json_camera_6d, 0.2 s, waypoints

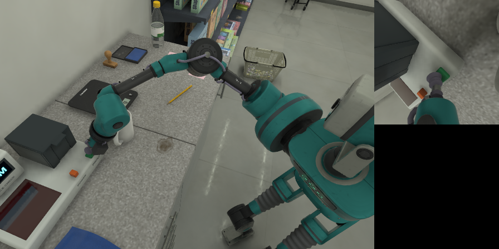R -292 84 657, -58 59 56, 70 2 71, 40. Camera 627, 7 -65 -76
{"arm": {"position": [-0.292, 0.084, 0.657], "rotation": [-0.410, -0.806, 0.427, 0.702, 0.020, 0.712], "gripper": 0.040}}

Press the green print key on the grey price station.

{"arm": {"position": [-0.292, 0.084, 0.656], "rotation": [-0.409, -0.810, 0.420, 0.705, 0.011, 0.709], "gripper": 0.040}}
